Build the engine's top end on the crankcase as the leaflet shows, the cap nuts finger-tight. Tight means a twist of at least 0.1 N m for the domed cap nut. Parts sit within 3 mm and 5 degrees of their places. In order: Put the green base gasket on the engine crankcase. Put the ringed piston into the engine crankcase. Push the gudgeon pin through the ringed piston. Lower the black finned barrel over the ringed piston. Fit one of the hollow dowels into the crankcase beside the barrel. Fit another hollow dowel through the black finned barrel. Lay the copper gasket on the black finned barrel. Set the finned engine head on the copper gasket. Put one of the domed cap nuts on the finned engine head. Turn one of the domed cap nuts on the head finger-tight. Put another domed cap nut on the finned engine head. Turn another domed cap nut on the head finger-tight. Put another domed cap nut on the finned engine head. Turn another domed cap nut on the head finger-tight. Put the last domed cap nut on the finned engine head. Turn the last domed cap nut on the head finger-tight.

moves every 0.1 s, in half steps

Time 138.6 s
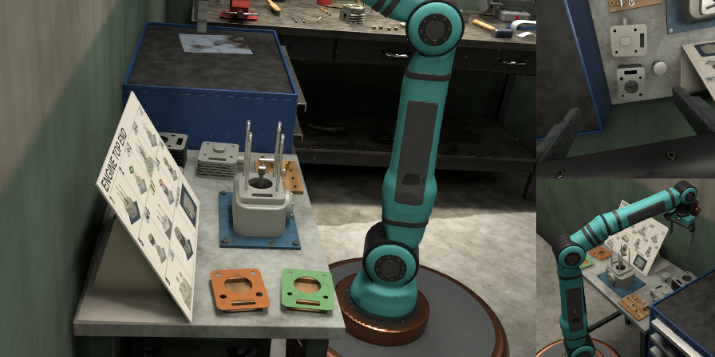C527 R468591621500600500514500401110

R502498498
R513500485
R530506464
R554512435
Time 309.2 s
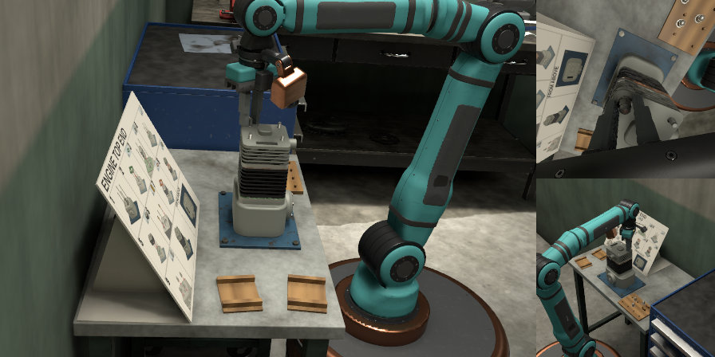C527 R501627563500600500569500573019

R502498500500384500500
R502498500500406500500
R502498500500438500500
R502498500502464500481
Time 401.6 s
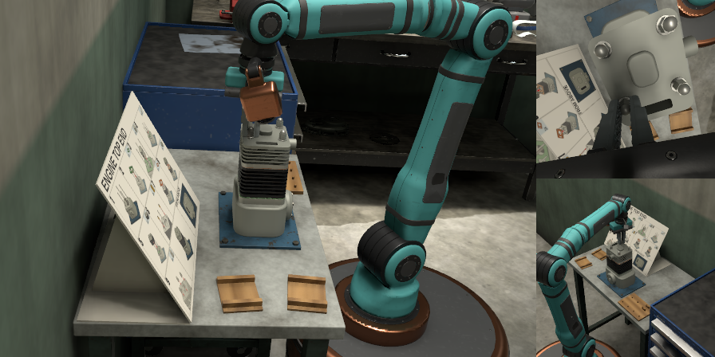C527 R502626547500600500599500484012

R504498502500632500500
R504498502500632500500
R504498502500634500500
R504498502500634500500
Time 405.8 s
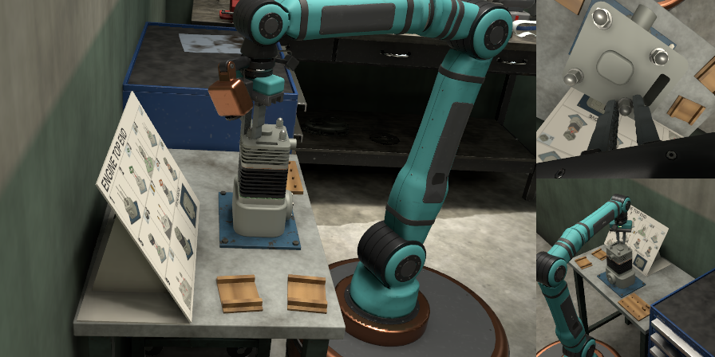C527 R502626547500600500582500443019

R502498502500366500500
R502498502500368500500
R502498502500368498500
R502498500500368498500
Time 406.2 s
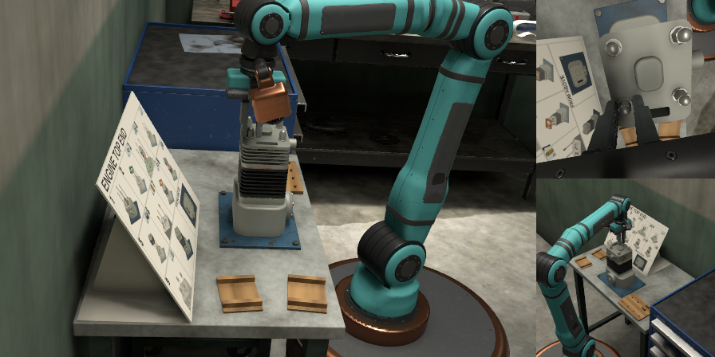C527 R502626547499600500597500523019

R502498500500368498500
R502498500500368500500
R502498502500380500500
R502498500500398500500
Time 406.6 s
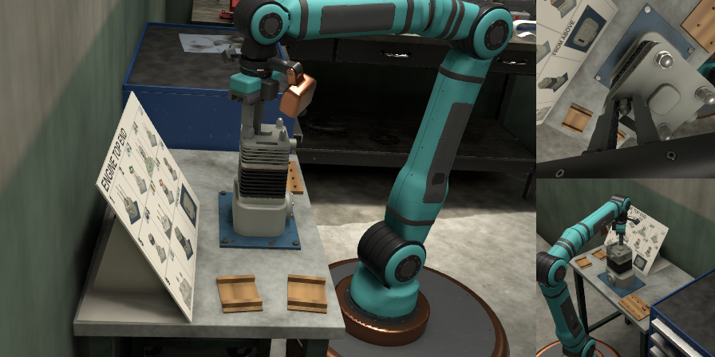C527 R502626547500600500550500587019

R502498500500428500500
R502498500500456500481
R502498502500478500500
hold
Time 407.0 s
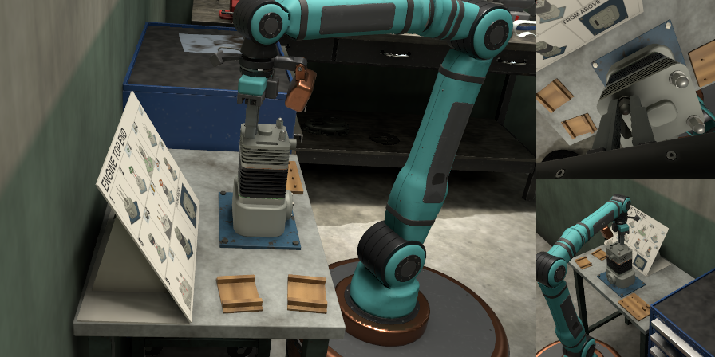C527 R502626547500600500517500599013

hold
hold
R502498502500530500500
R502498502500574500500
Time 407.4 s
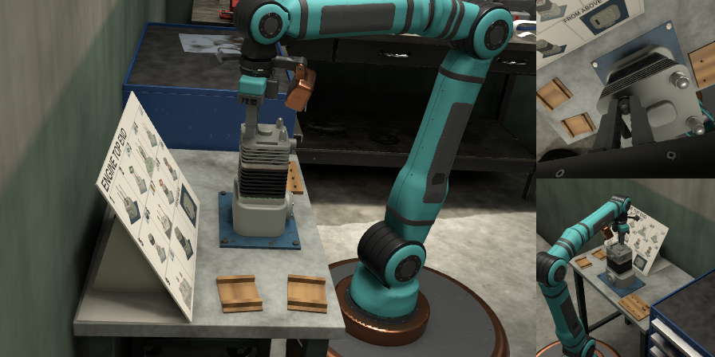C527 R502626547500600500520500598012

R502498502500612500500
R502498502500628500500
R502498502500632500500
R502498502500634500500
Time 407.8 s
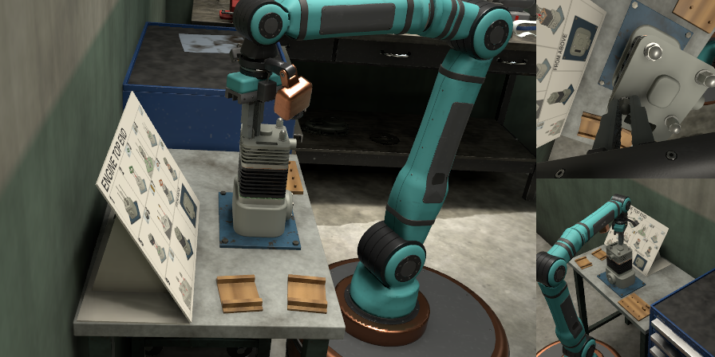C527 R502626547500600500580500559012

R502498502500634500500
R502498502500634500500
R502498504500632500500
R502498504500632500500
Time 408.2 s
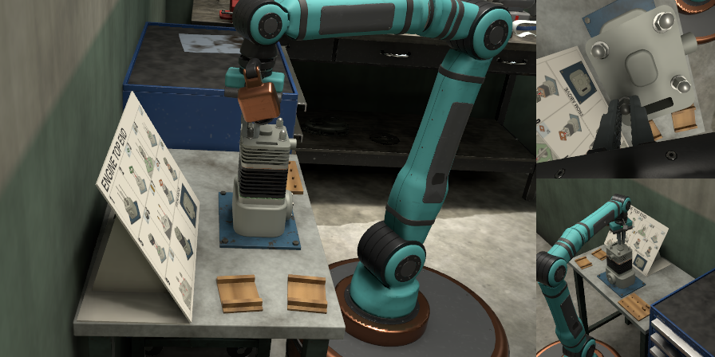C527 R502626547500600500598500480012

R504498504500632500500
R504498504500634500500
R504498504500634500500
R504498502500634500500
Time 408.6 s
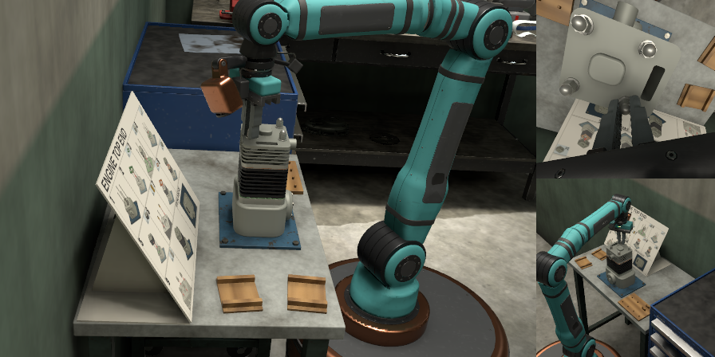C527 R502626547500600500551500414012

R504498502500632500500
R504498502500632500500
R504498502500632500500
R504498502500634500500
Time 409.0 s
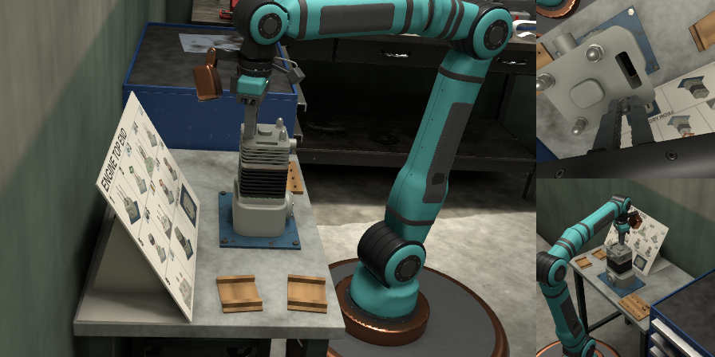C527 R502626547500600500472500404012

R504498502500634500500
R504498500500634500500
R504498500500632500500
R504498500500632500500
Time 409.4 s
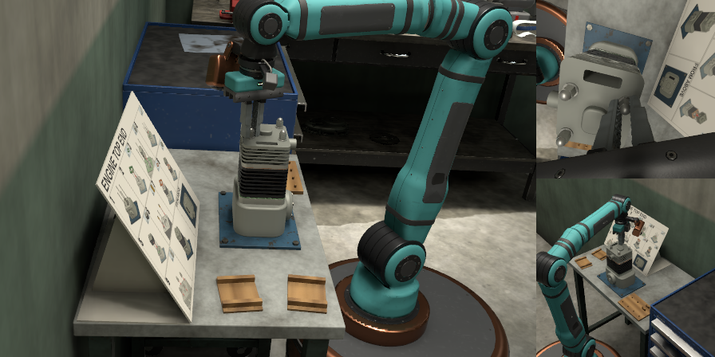C527 R502626547500600500410500457012

R504498500500632500500
R504498500500634500500
R504498500500634500500
R504498500500612500500
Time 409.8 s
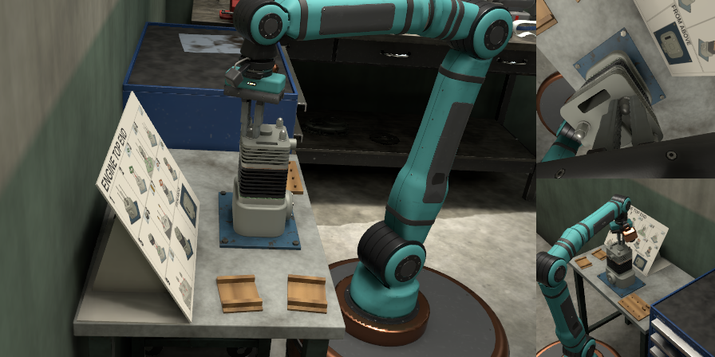C527 R502626547500600500407500538012

R502498500500566500500
R502498500500526500500
hold
hold
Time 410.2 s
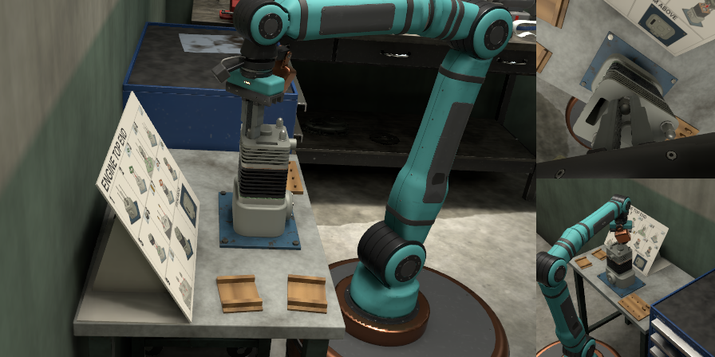C527 R502626547500600500423500563012

hold
R502498500500488500510
R502498500500470500507
R502498500500434500500
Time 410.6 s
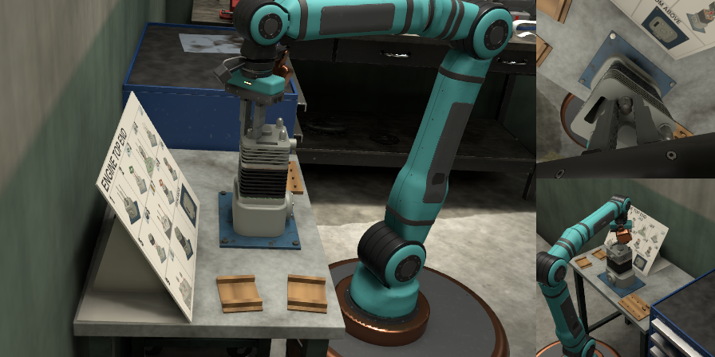C527 R502626547500600500416500554019

R502498500500398500500
R502498500500376500500
R502498500500368500500
R502498502500368500500
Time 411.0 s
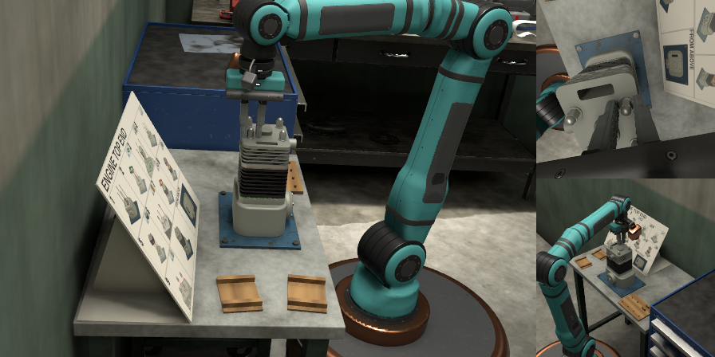C527 R502626547500600500402500481019

R502498502500366500500
R502498502500368500500
R502498500500368500500
R502498500500368500500
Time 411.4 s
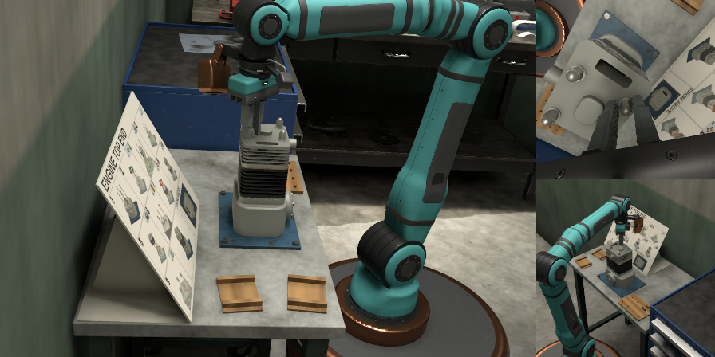C527 R502626547500600501448501415019

R502498500498368500500
R502498502498368500500
R502498502498368500500
R502498502500366500500
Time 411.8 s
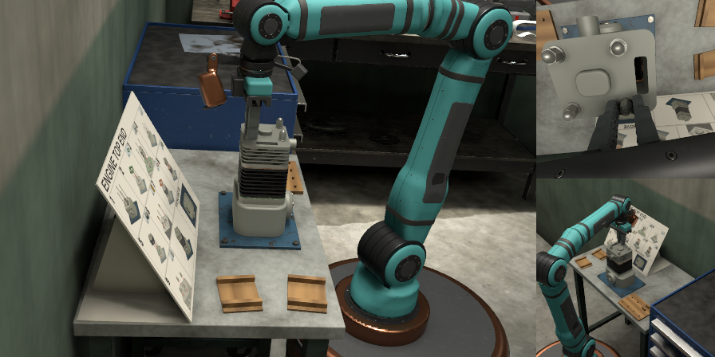C527 R502626547500600500529500404019

R502498500500366500500
R502498500500366500500
R502498500500368500500
R502498502500368500500
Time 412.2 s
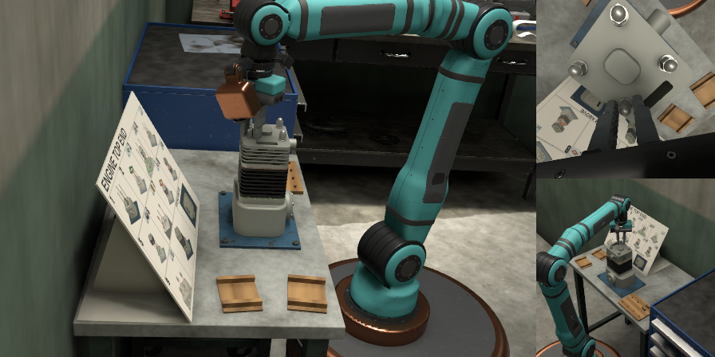C527 R502626547500600501591501457019

R502498502500368500500
R502498502500368500500
R502498500500368498500
R502496500500368498500
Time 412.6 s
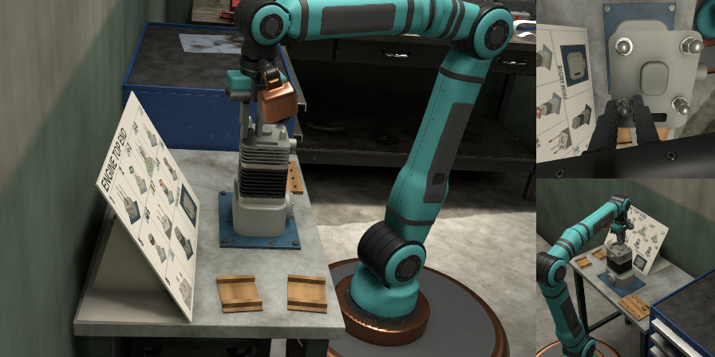C527 R502626547500600500592500539019

R502498500500368498500
R502498502500370500500
R502498502500384500500
R502498500500406500500
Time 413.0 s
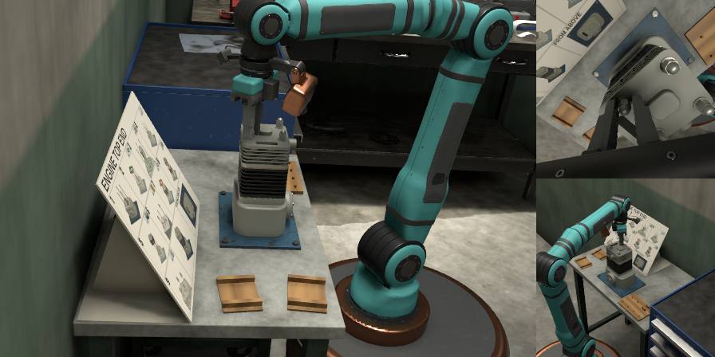C527 R502626547500600500538500592019

R502498500500436500500
R502498500500462500481
hold
hold
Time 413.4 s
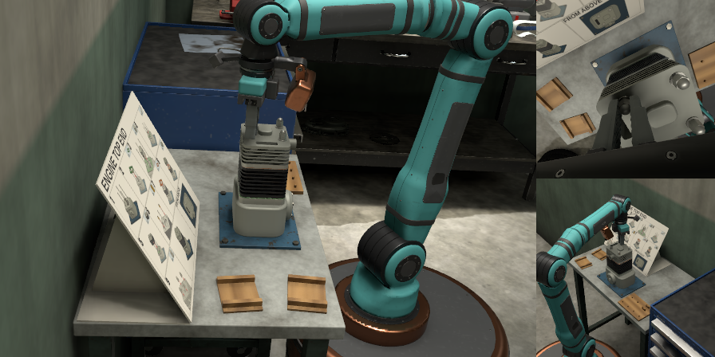C527 R502626547500600500516500599012

R502498502500500500500
R502498502500504500500
R502498502500542500500
R502498502500586500500
R502498502500620500500
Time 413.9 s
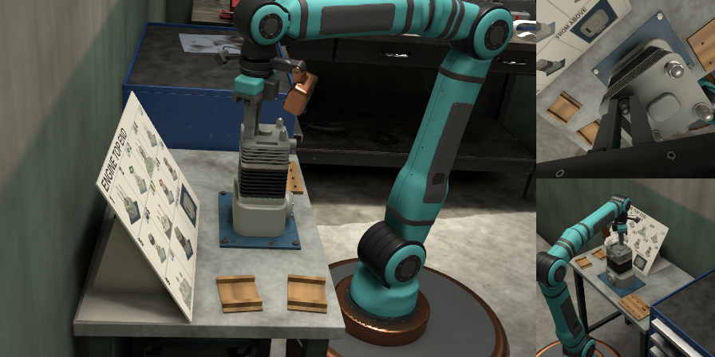C527 R502626547500600500546500589012

R502498502500630500500
R502498502500632500500
R502498502500634500500
R502498502500634500500
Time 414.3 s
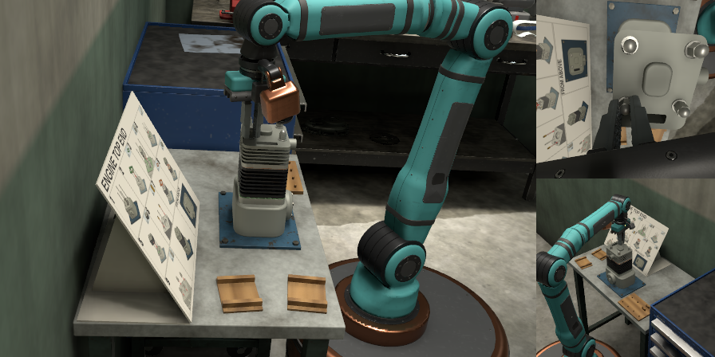C527 R502627547500600500597500526012

R502498502500634500500
R502498504500632500500
R502498504500632500500
R504498504500632500500
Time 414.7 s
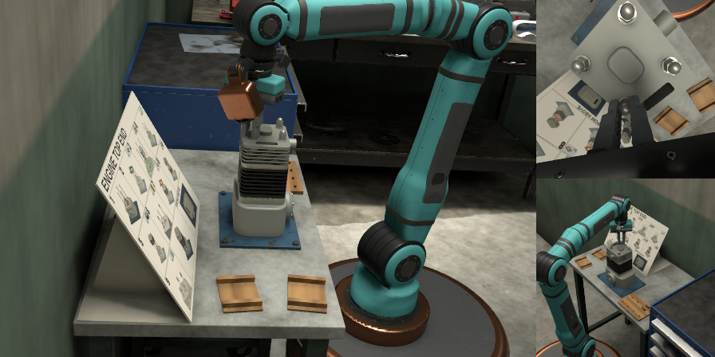C527 R502627547500600500584500446012

R504498504500634500500
R504498502500634500500
R504498502500634500500
R504498502500632500500
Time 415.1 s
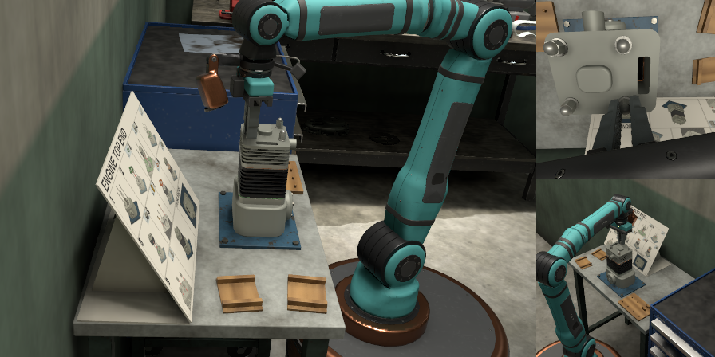C527 R502627547500600500516500401012

R504498502500632500500
R504498502500632500500
R504498502500632500500
R504498502500634500500
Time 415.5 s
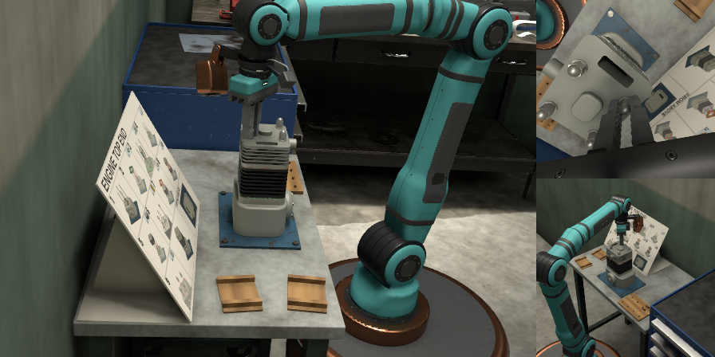C527 R502627547500600500439500421012

R504498500500634500500
R504498500500634500500
R504498500500632500500
R504498500500632500500
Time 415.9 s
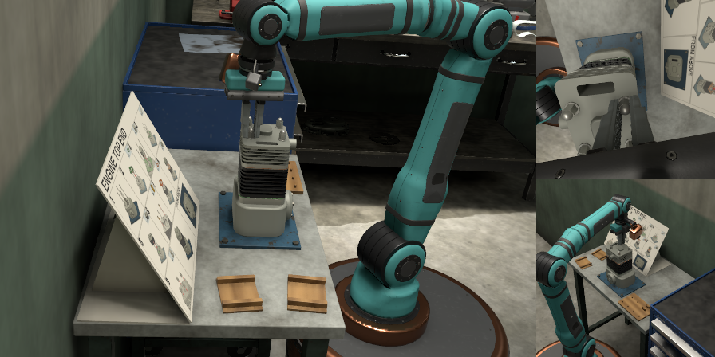C527 R502627547500600500400500492012

R504498500500632500500
R504498500500632500500
R504498500500600500500
R502498500500554500500
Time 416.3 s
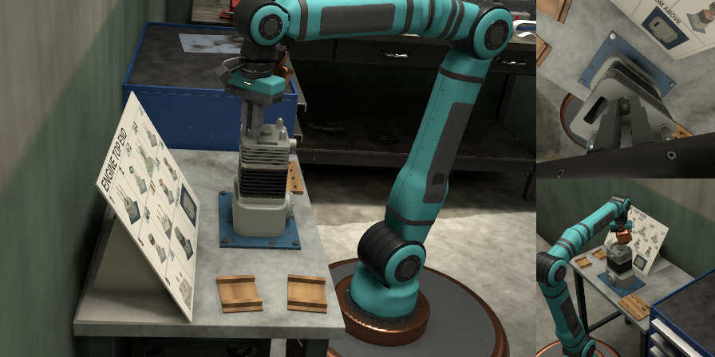C527 R502627547500600500421500561012

hold
hold
hold
R502498500500488500510
R502498500500472500507
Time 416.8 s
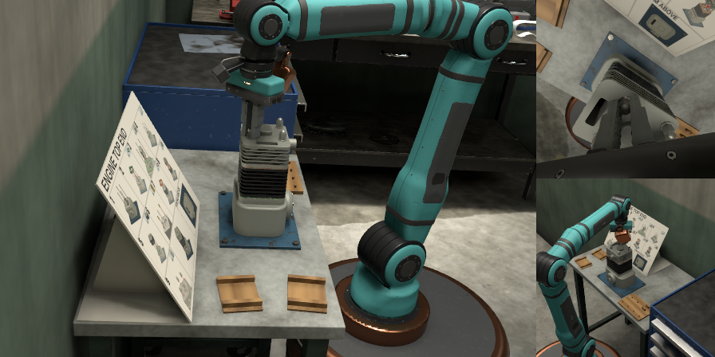C527 R502627547500600500421500562018

R502498500500434500500
R502498500500398500500
R502498500500374500500
R502498500500368500500
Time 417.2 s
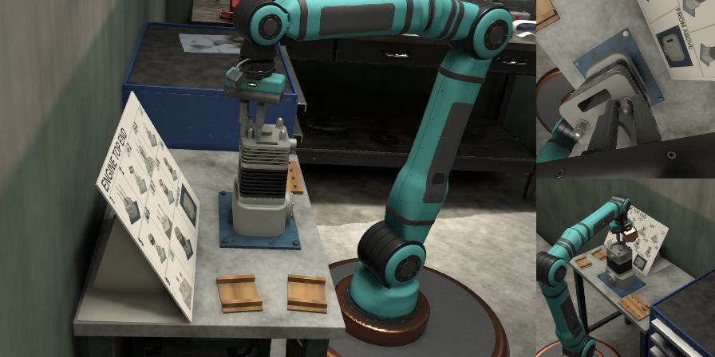C527 R502627547500600500401500512019

R502498502500368500500
R502498502500368500500
R502498502500368500500
R502498500500368500500
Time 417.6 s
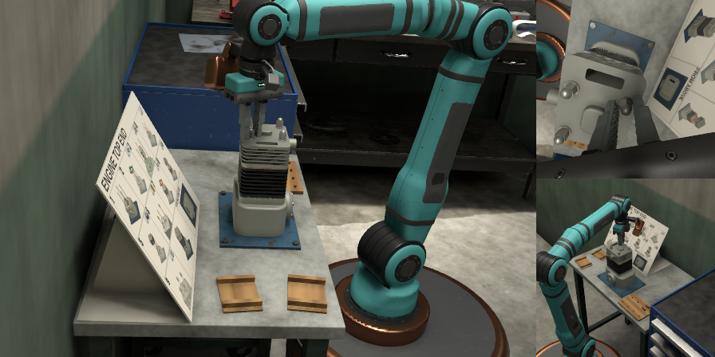C527 R502627547501600500424501435019

R502498500500368500500
R502498500498366500500
R502498502498366500500
R502498502498368500500
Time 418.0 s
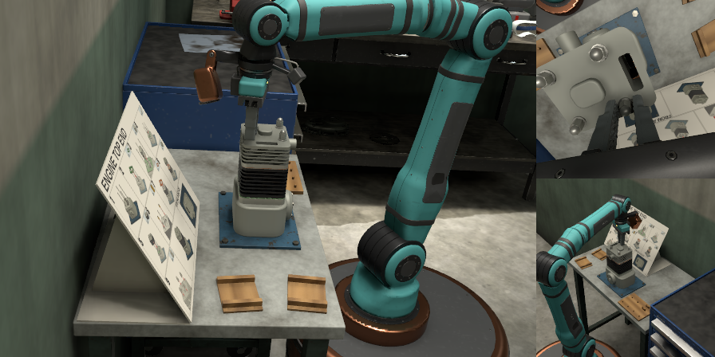C527 R502627547500600500498500400019

R502498502500368502500
R502498500500368500500
R502498500500368500500
R502498500500368500500
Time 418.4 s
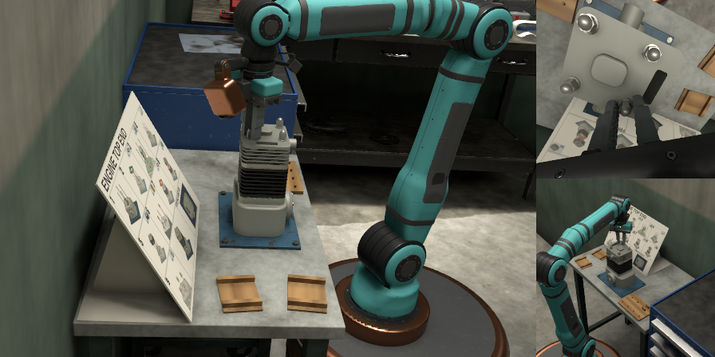C527 R502627547500600501573500431019

R502498502498368500500
R502496502500366500500
R502498502500368498500
R502498500500368500500
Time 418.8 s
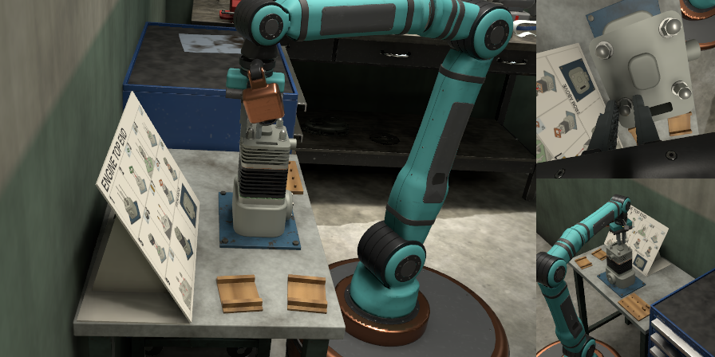C527 R502627547500600500600500508019

R502498500500368500500
R502498500500366500500
R502498500500368500500
R502498500500384498500
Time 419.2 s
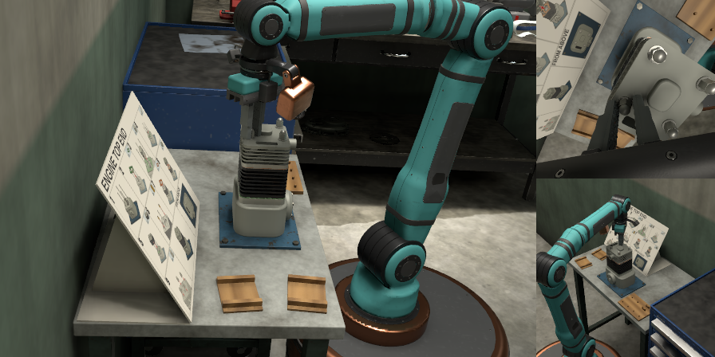C527 R502627547500600500561500580019

R502498502500406500500
R502498502502438500500
R502498502500464500481
R502498500500484500500
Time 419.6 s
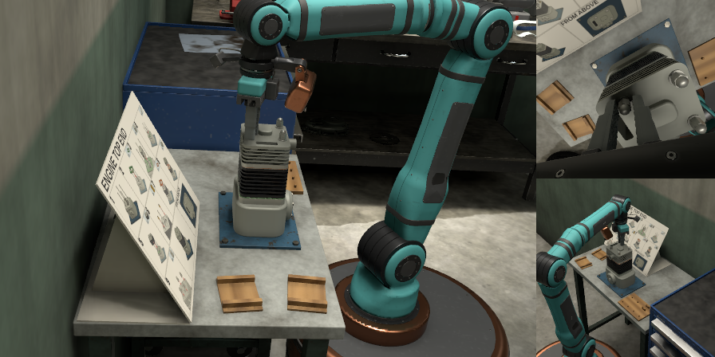C527 R502627547500600500518500598018

hold
hold
R502498502500506500500
R502498502500542500500
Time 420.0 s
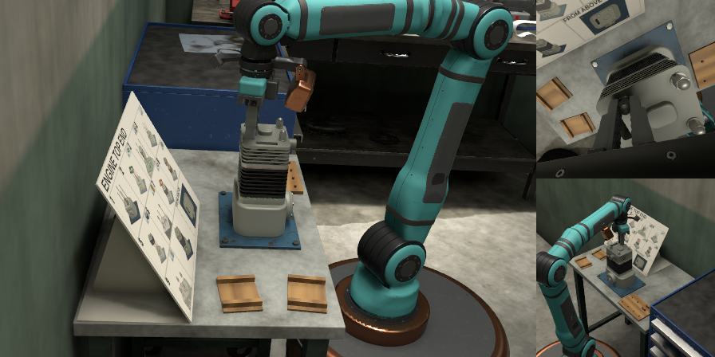C527 R502627547500600500516500599012

R502498502500584500500
R502498502500616500500
R502498502500628500500
R502498502500630500500
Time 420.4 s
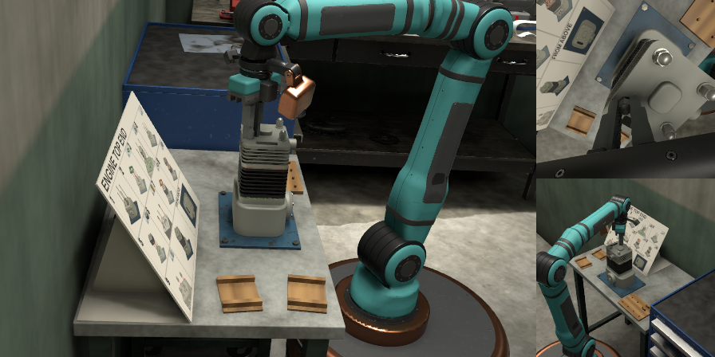C527 R502627547500600500570500571012

R502498502500630500500
R502498502500630500500
R502498504500630500500
R502498504500630500500
